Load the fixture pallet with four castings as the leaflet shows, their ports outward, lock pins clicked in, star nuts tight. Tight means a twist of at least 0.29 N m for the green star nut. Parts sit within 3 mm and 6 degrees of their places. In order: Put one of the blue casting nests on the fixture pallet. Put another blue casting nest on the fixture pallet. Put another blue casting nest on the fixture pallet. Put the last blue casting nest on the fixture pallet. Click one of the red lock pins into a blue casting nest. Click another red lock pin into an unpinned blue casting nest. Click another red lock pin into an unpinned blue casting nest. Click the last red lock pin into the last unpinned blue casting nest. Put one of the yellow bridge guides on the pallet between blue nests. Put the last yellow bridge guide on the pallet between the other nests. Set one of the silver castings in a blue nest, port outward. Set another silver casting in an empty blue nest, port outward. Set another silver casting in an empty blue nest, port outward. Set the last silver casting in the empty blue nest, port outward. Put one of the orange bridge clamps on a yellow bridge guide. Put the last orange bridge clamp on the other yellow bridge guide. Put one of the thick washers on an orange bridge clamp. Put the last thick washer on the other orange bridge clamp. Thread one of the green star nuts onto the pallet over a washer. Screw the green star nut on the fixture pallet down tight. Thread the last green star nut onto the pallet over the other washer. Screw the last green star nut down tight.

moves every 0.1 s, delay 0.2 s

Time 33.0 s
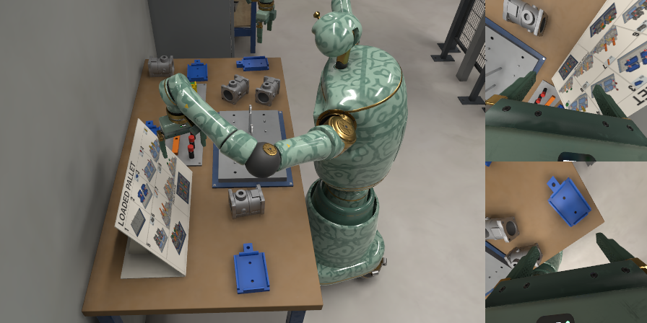C546 R517730666500600500536500593110e589672662 L455714462500600500410500456110e512685426

B498506574
B498506569
B499505562
B499504555
B499503546
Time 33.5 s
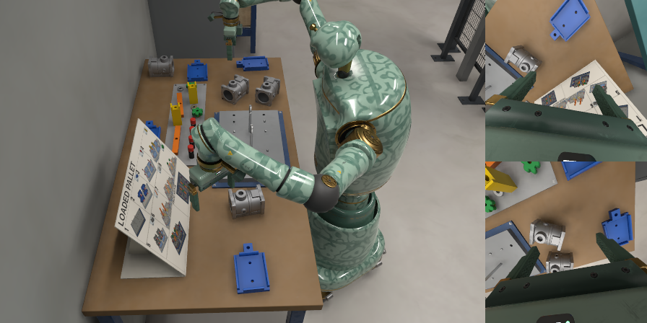C546 R483729632500600500509500600110e553672649 L480714418500600500426500432110e545685400

B499503537
B499502526
B500501515
hold
hold
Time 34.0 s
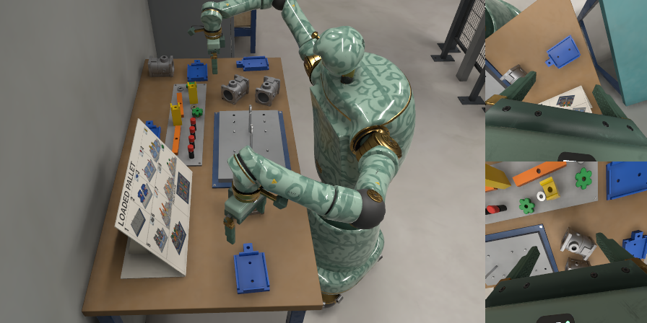C546 R467729608500600500492500600110e533672636 L500714397500600500439500421110e568685389

hold
hold
hold
hold
R505502507
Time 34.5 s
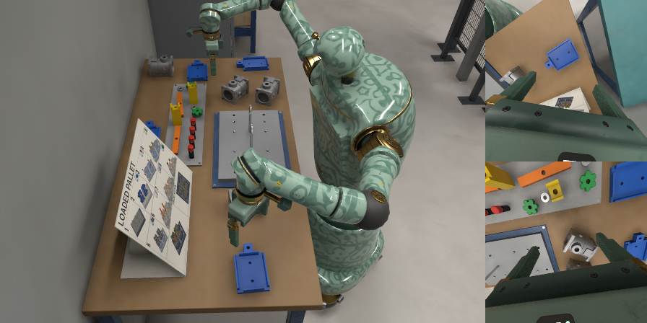C546 R467730607500600500491500600110e533672636 L500714397500600500439500421110e568685389

R511505517
R519509531
R525513542
R527515546
R528516546
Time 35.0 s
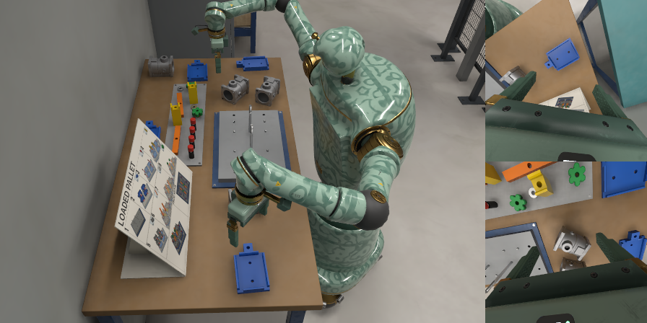C546 R473733618500600500492500600110e539677641 L500714397500600500439500421110e568685389

R530516548501499499500
R531516550
R531516552
R531516552
R531516552
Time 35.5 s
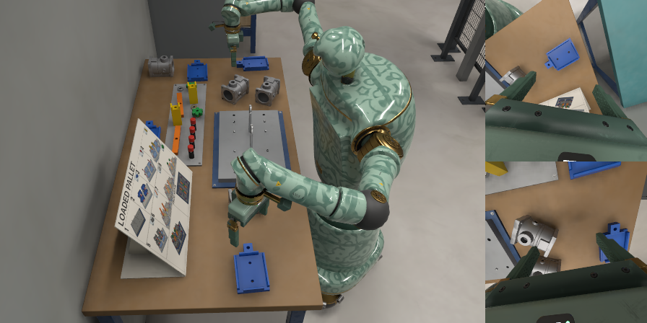C546 R488742644499600499491501600110e558683649 L500714397500600500439500421110e568685389

R531516552
R530515550
R528514547
R521510536
R514506523e503505502
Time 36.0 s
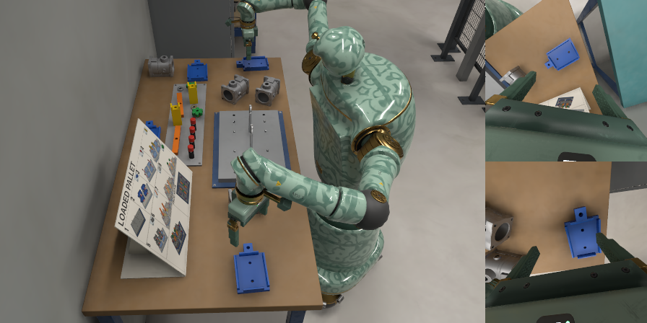C546 R505752674499600499491501600110e571681649 L500714397500600500439500421110e568685389

R507503511
R503501505
hold
hold
hold
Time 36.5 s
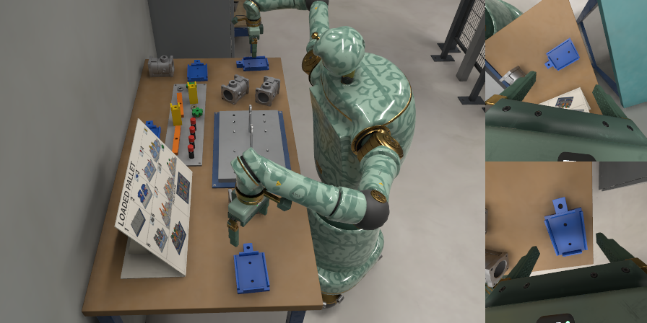C546 R509753680500600500491500600110e572682649 L500714397500600500439500421110e568685389

R501510500
R501523501
R501534501500500499500
R501538502
R501532501
R500522500
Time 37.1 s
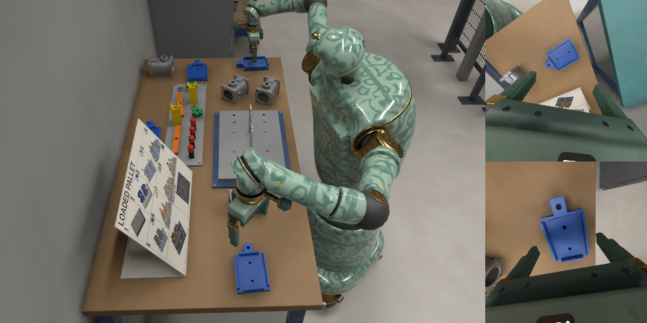C546 R509762681500600500491500600110e570685650 L500714397500600500439500421110e568685389

R500512499
R500506501501500500460
R501502502501500500460
R501501503501500500460
R501500503501500500490
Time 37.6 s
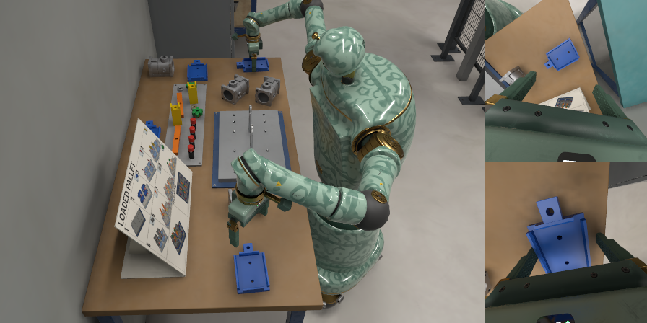C546 R509773680501600499492501600106e568689652 L501714396500600500439500421110e568685389

R501500503501500500490e503504501
R501500503501500500490e507510502
Re509515503
R500500503e509517503
Re508519503
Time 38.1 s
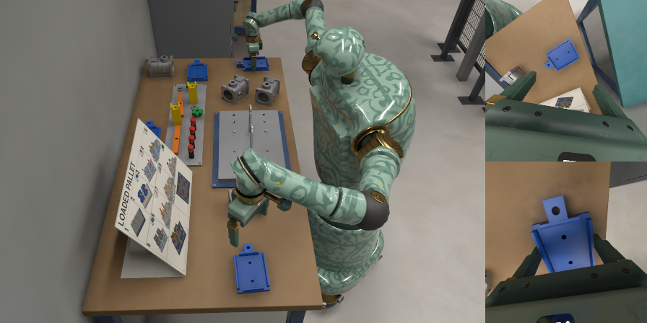C546 R509773680501600499492501600094e569691652 L500714397500600500439500421110e568685389

Re508518502
R500499502e506519502
R499499501501500501500e506518501
Re505519501
Re506518500
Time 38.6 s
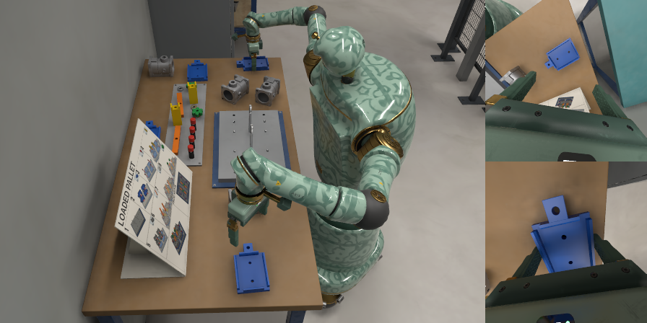C546 R509774681501600499492501600094e574703654 L500714397500600500439500421110e568685389

Re504519500
Re505521499
R500495500501500500500e503516499
R500486500e501502500
R499475494500501500500
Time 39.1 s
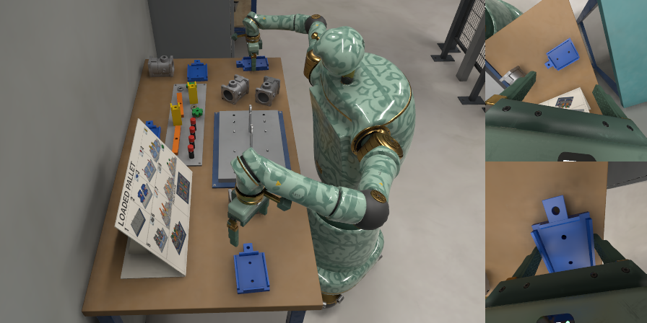C546 R509774681501600500492500600094e575713653 L500714397500600500439500421110e568685389

R496463481500503500500
R494459467500506500500
R492466452500509500500e500496500
R491475442500511500500e498501500
R491480437499512501500e494502500
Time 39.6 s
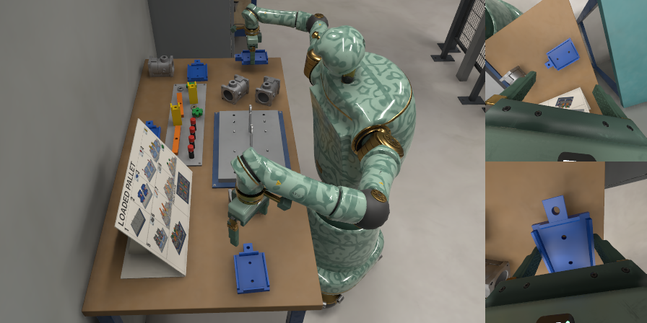C546 R508760673500600501497500600094e577709654 L500714397500600500439500421110e568685389

R493481436499512500500e487502501
R494482436499512500500
R495481436499512500500
R498482436499512500500
R499482435499512500500
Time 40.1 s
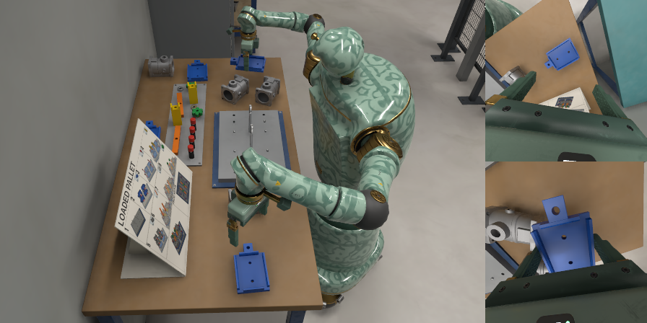C546 R503749641500600501519499598094e572710654 L500714397500600500439500421110e568685389

R500482435499512500500
R501481435499512500500
R502481436499512500500
R504482436499512500500
R506482435499512500500e444480477 Le500500501
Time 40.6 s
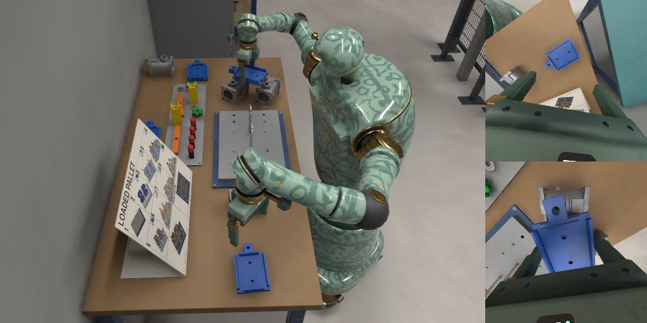C546 R502739606500600501541499591094e552707652 L500714397500600500439500421110e568685389

R508482436499512499500e444476470
R509481437499512499500e445476462
R510482437499512500500
R511482436499512500500
R513482436499512499500
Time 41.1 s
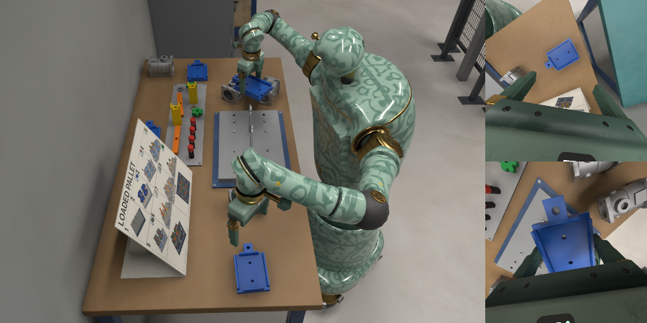C546 R505729568500600501563499578094e516695633 L500714397500600500439500421110e568685389

R514482437499512499500
R516482437499512500500
R517482437499512500500
R518484438499512500500
R519490440499512500500
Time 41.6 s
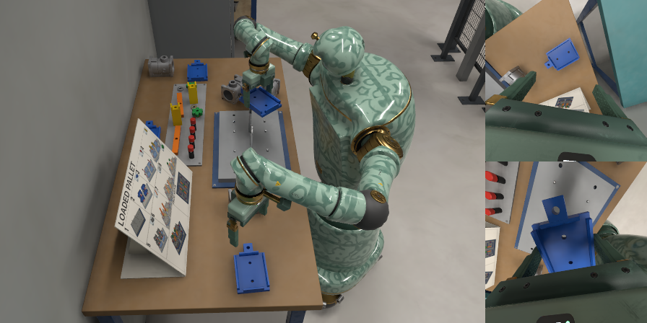C546 R512720535500600501579499561094e496687597 L500714397500600500439500421110e568685389

R519500444499511500500
R517516455499509499500
R513527469499506499500
R507528484
R504521494499501500500
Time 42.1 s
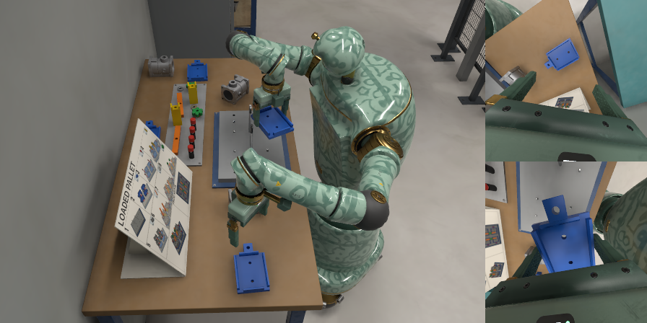C546 R521722506500600501590499544094e492688568 L500714396500600500439500421110e568685389

R503511499
hold
hold
hold
B500498495
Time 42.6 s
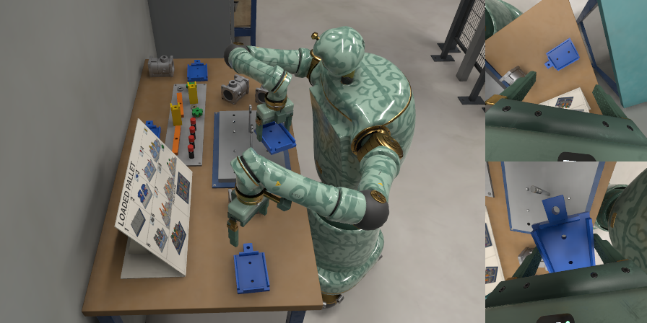C546 R522730504500600500590500543094e492693566 L500714397500600500439500421110e568685389

B500494482
B500489467
B500484453
B500479441
B499477434
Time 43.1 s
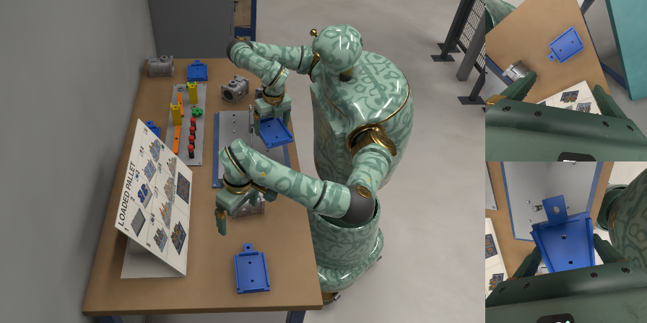C546 R520730513500600500593500536094e493693575 L491714408500600500434500425110e560685394

B499477431
B499477433
R501498499 B500479439
B500482449
B500487462
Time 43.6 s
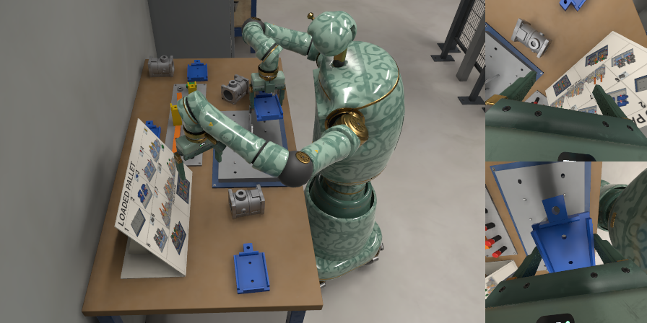C546 R519730550500600500599500510094e511693619 L463714457500600500416500446110e524685427

B500492477
hold
hold
hold
hold
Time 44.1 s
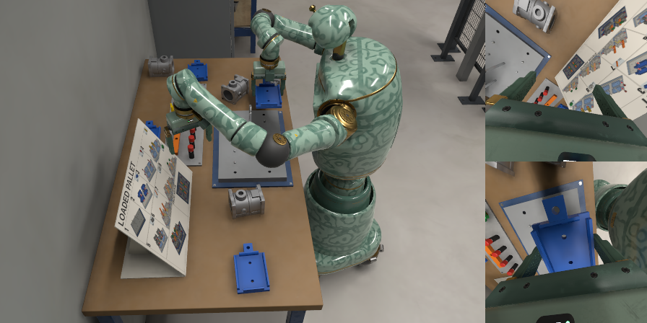C546 R520730561500600500600500503094e518693630 L457714472500600500412500452110e516685438

hold
hold
hold
R501507500
R502518500
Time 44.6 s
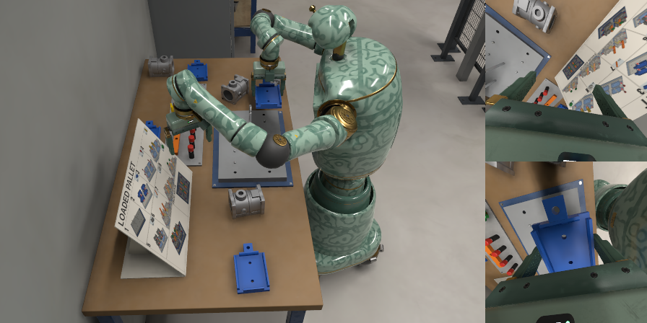C546 R520730560500600500600500503094e518693630 L457714471500600500412500452110e516685437

R503533500
R503545499
R503548500
R503544500
R503530500
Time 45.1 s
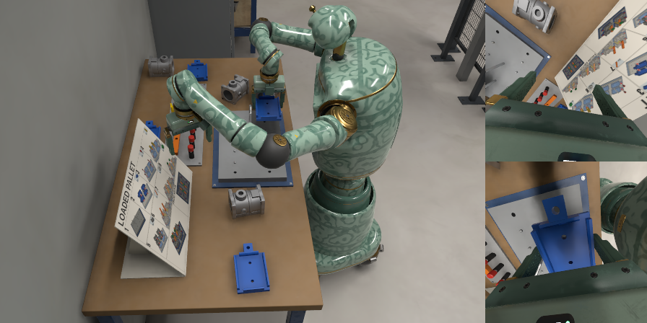C546 R521750560500600500600500502094e516706631 L457714471500600500412500452110e516685437

R502516500
R501507500
R501503500
hold
R501499500
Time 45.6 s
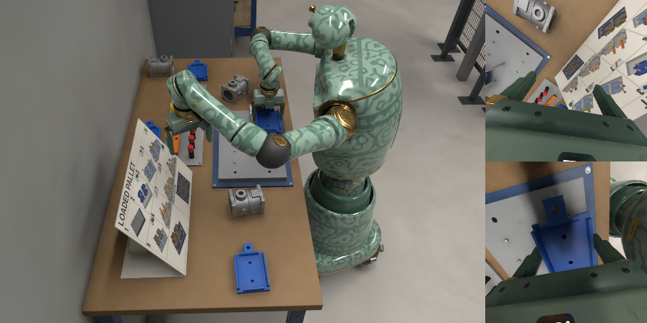C546 R521760560500600500600500502094e516712631 L457714471500600500412500452110e516685437

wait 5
R501499501
hold
hold
hold
R498501502499500500500
R495505504498500501500
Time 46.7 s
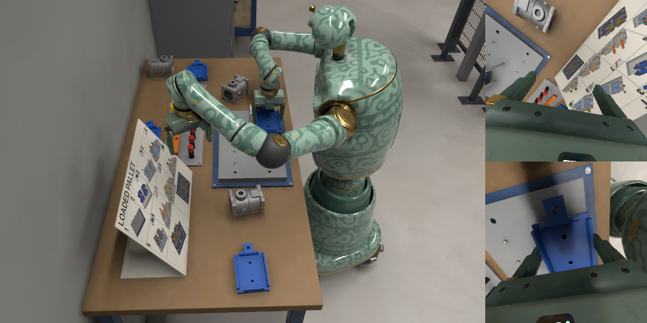C546 R521760560500600500600500502094e517713632 L457714471500600500412500452110e516685437

R495505504
R497503502
R498503501
R500505500
R501507500
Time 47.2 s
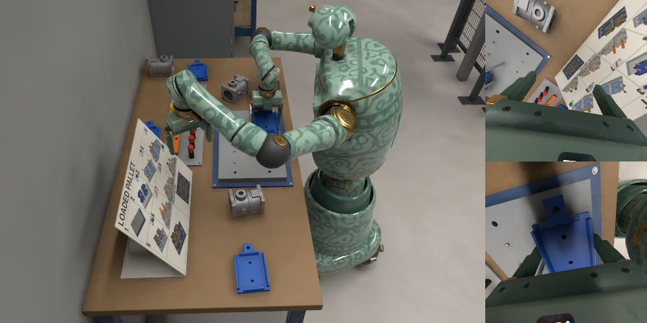C546 R519763562499600499600501502094e517715634 L457714471500600500412500452110e516685437

R501507500
hold
R501500500
hold
hold
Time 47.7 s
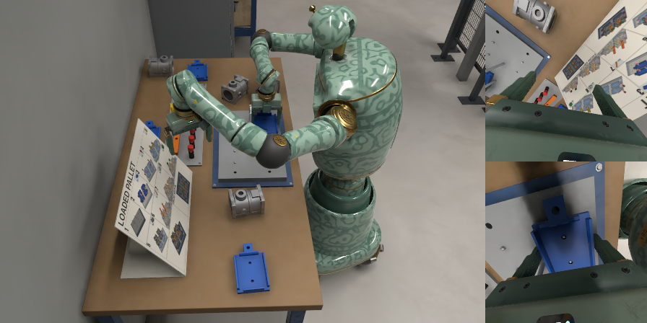C546 R519766562500600499600500502094e518717634 L457714471500600500412500452110e516685437

R501500500500499500514 L501500498
R501500500500499500512 L501500496500501500500
hold
R500498500
R500490501
R500480502
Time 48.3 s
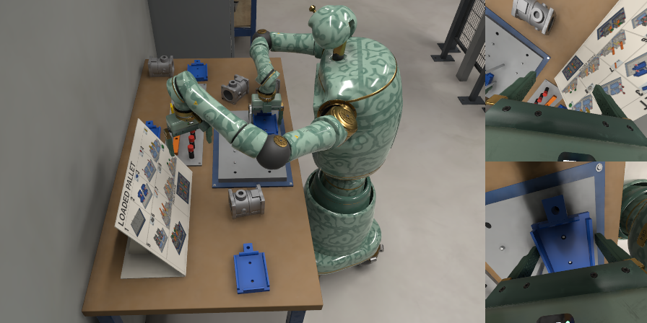C546 R519766562500600499600500503106e518717634 L457714470500600500412500453110e516685437

R500467509500502500500
R499457520500503500500
R498458535500503500500
R497464547501504500504
R497469553501506500500
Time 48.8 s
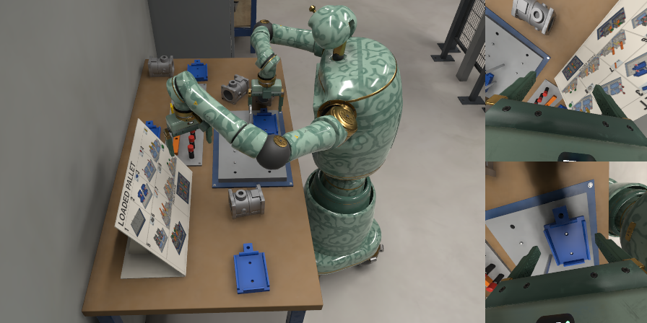C546 R518751568499600498600501500106e519709638 L457714470500600500412500453110e516685437

R497471554501506499500
R497472553501505499500
R497473549502505500500
R498479538502504500500
R499487524501503500500
